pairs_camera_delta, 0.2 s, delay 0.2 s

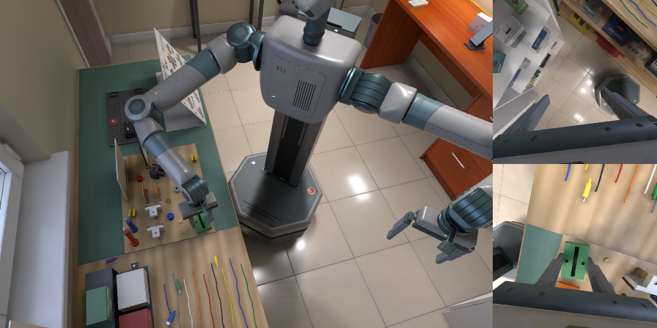R -176 221 1205, -5 54 84, -90 34 -27, 56. L 477 234 878, -5 54 84, -87 -43 22, 128. Base. Camera 1928, 5 -54 -84

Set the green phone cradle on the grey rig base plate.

R: position x=+2 y=-40 z=-58 rotation rx=+0.1 ry=+0.3 rz=+0.4 grip=-10 | L: position x=+0 y=+0 z=+0 rotation rx=+0.0 ry=+0.1 rz=+0.0 | base forward=+0 left=+0 turn_left=+0.0
